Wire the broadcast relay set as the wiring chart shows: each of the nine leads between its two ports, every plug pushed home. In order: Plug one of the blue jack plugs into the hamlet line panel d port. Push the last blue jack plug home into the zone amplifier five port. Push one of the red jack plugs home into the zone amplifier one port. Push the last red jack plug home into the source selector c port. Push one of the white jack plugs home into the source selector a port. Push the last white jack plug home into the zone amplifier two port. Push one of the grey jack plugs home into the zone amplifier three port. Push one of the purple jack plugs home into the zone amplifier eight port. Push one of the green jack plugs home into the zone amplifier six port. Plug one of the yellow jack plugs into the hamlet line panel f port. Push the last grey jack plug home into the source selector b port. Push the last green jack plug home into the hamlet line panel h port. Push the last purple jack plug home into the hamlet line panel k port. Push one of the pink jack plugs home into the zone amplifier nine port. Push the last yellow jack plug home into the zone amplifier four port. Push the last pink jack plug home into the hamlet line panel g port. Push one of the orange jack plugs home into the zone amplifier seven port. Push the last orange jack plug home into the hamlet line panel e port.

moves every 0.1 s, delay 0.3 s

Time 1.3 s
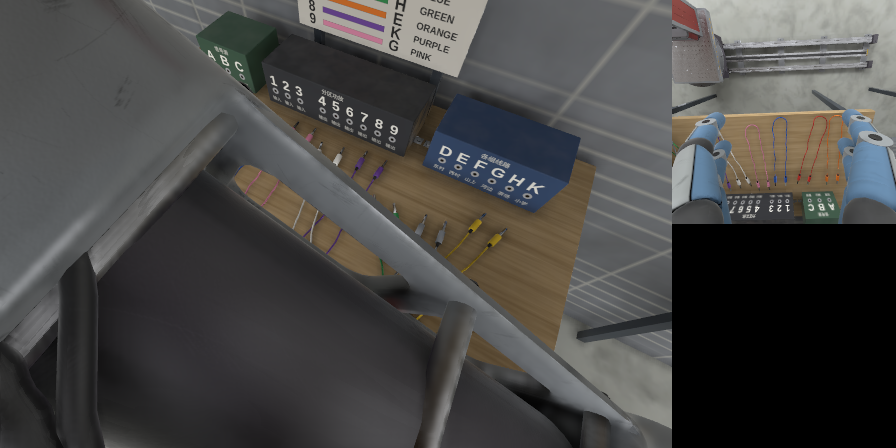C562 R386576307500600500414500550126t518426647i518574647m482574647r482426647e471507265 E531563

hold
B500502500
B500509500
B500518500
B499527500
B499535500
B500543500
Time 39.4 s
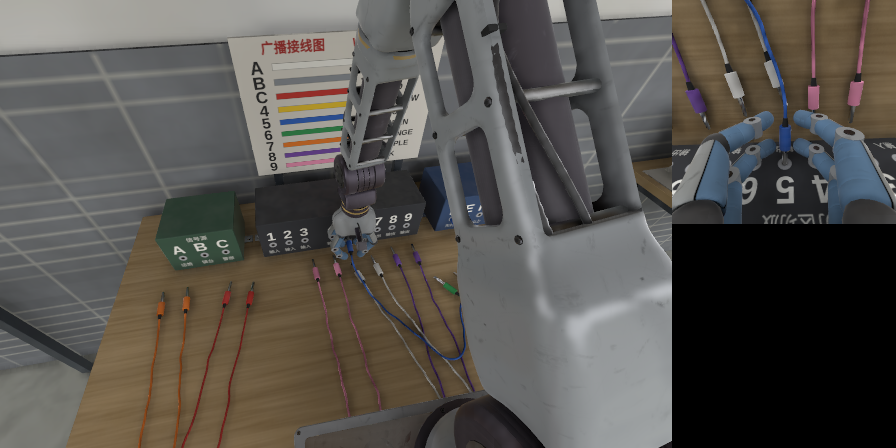C547 R509648369498600510402500482021t518481646i518519647m482519646r482482646e521498329 E490547

R501500497501500501500
hold
Ri500499500
Rt500503500i500495500m500497500r500504500
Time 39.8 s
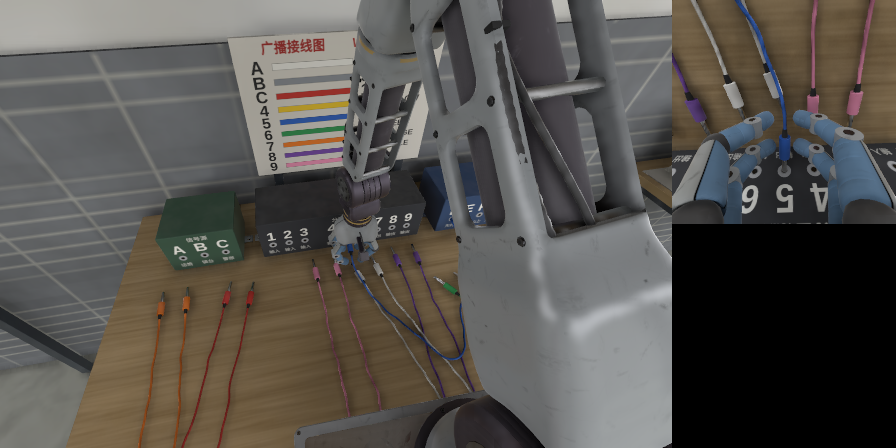C547 R509649366496599515402499481021t518482646i518518647m482519646r482482646e521497328 E490547

Rt500504500i500494500m500495500r500505500
Rt500504500i500494500
Rt500504500i500494500m500495500r500505500
Rt500504500i500494500m500495500r500505500
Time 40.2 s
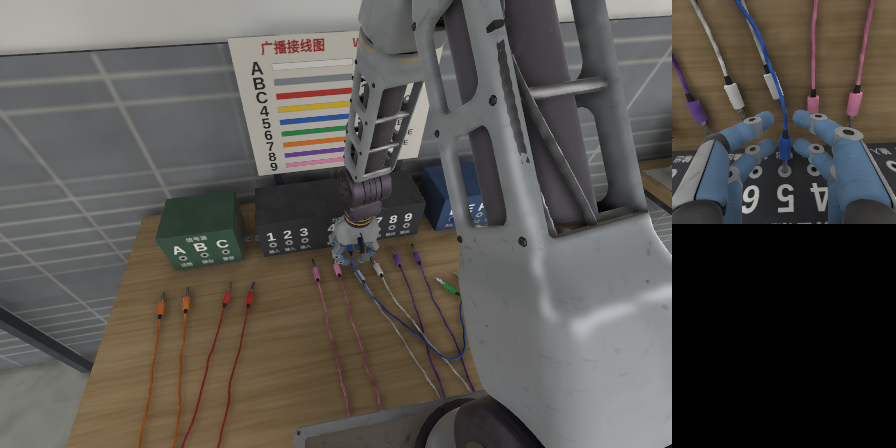C547 R509649366496599515402499481019t518482646i518517647m482518646r482482647e521497328 E490547

Rt500504500i500494500m500500499r500501500
Rt500504500i500494499m500500499
Rt500504500i500494499r500500499
Rt500504500i500494499
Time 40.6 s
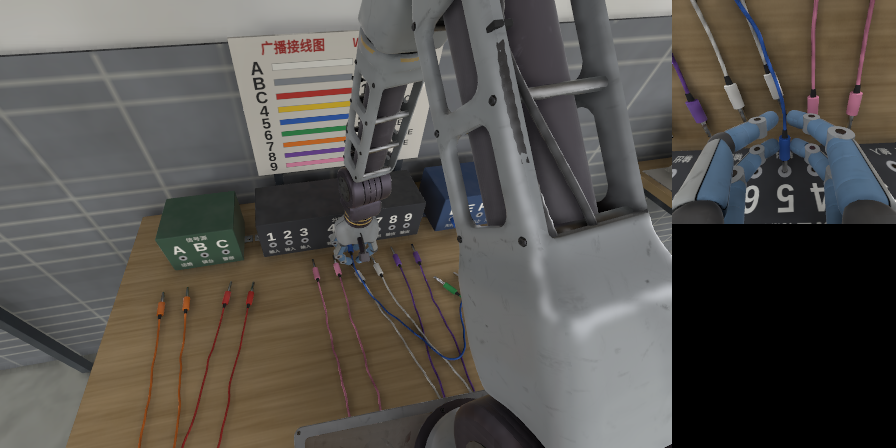C547 R509649366496599515402499481007t518487646i518510647m482514647r482487647e521497328 E490547

Rt500504500i500494499m500501500
Rt500505500i500494499
Rt500506500
Rt500507499i500497498
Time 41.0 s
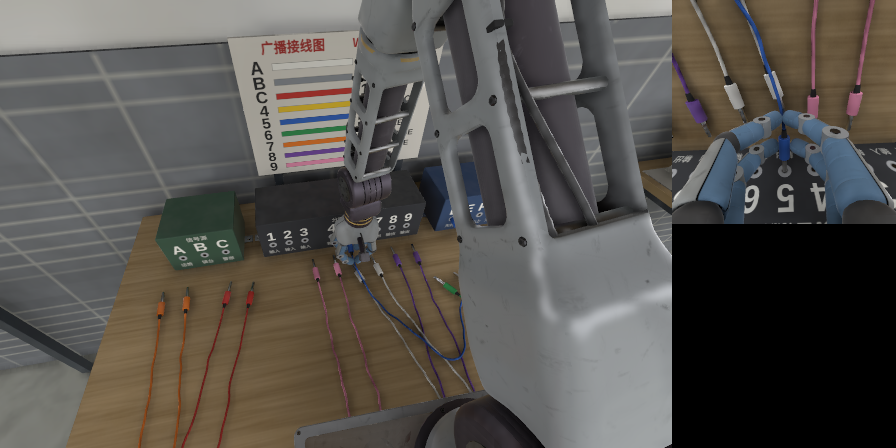C547 R509649366496599515402499481000t518491647i518506648m482514646r482486647e521497328 E490547

Rt500504498i500494497m500499500r500502499
Rt500516491i500475487m500480492r500521491
Rt500526483i500460473m500465480r500535479
Rt500533477i500453462m500458471r500542470
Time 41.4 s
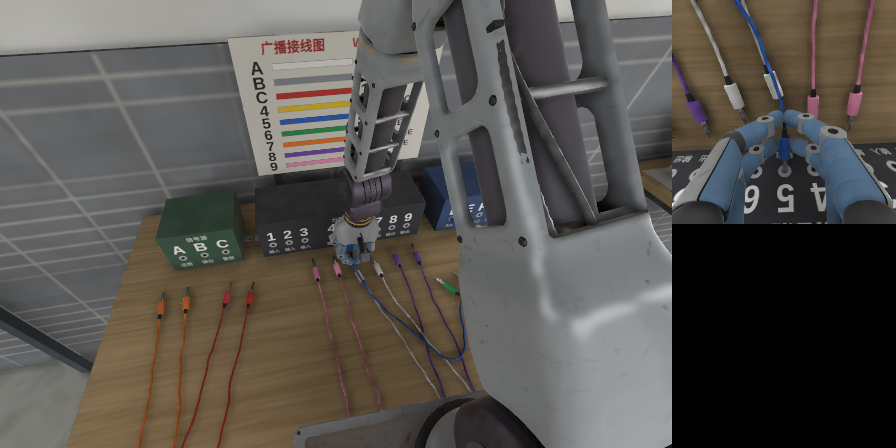C547 R509649366496599515402499481000t518494648i518507649m482515646r482486647e521497328 E490547

Rm500460472r500541471
Ri500455463
Rt500530479
hold
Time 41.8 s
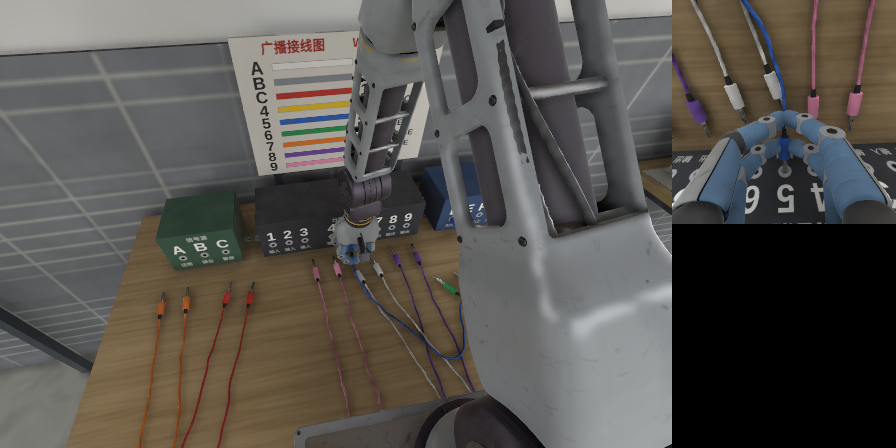C547 R509649366496599515402499482000t518496646i518505648m482511645r482489646e521497328 E490547

hold
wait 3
R500498501
R501495501
R501496502m500462473r500540472
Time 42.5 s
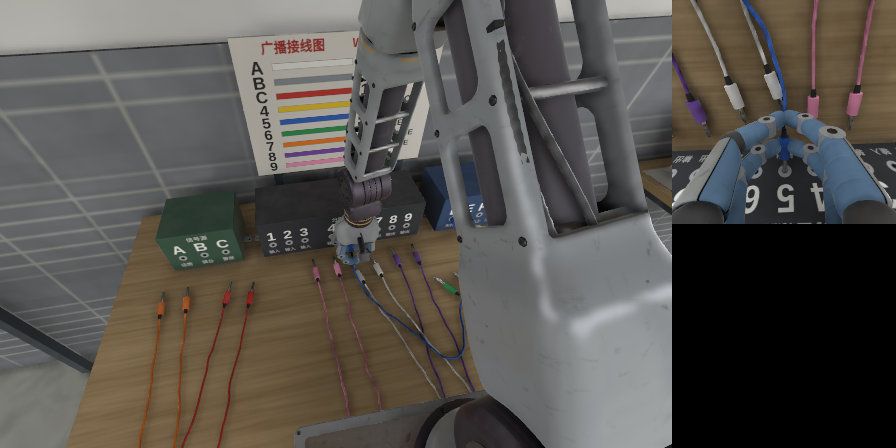C547 R509649366496599515402499482000t518496646i518505648m482511645r482489646e521497328 E490547

R500499503t500527482i500458468m500468479r500533478
R498501507t500528481i500457466m500467477r500534477
R497500512t500529481i500456465m500466477r500535476
R497500516t500529480i500455464m500465476r500536475
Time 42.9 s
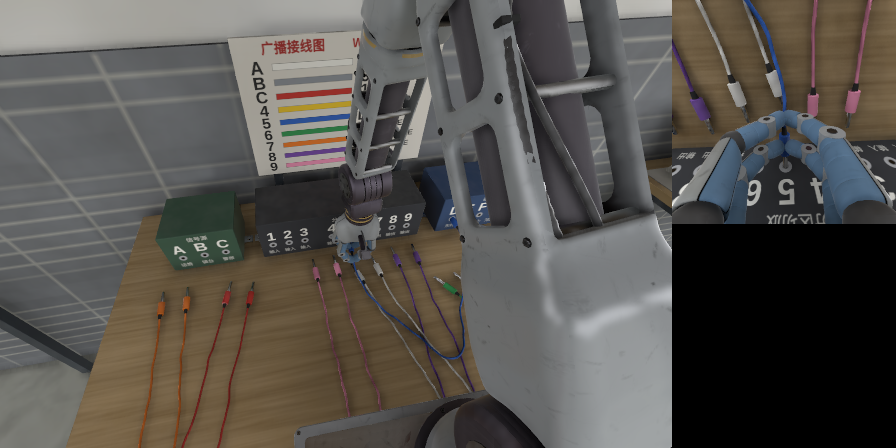C547 R510647366496599515402499481000t518496646i518505648m482509644r482493644e522496327 E490547

R496501520t500530479i500454463m500464475r500537474
R496502521m500463474
R496505517t500526483i500458469m500468479r500531479
R498505513t500527483m500471483r500527483
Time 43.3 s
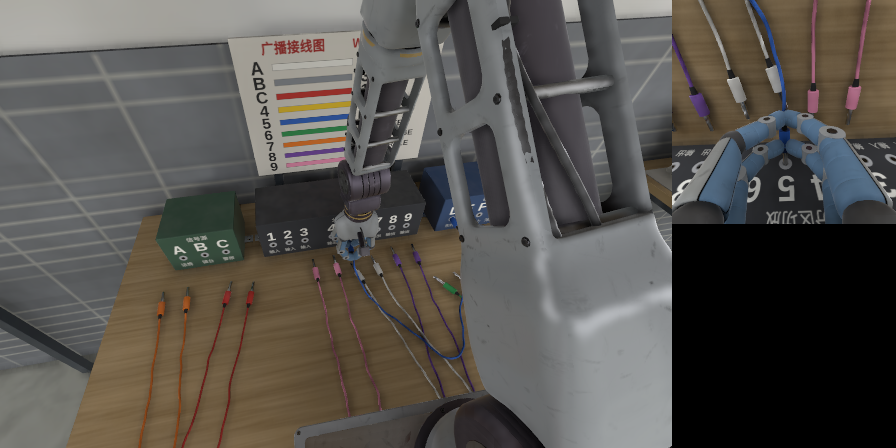C547 R509647369496599514402499481000t518496646i518505648m482509644r482493644e522496328 E490547

Rt500527482i500460468m500470481r500528482
R498506509t500528481i500459467r500529481
R499506505i500458466m500468480r500529480
R499506504t500529480i500457465m500468479r500530479
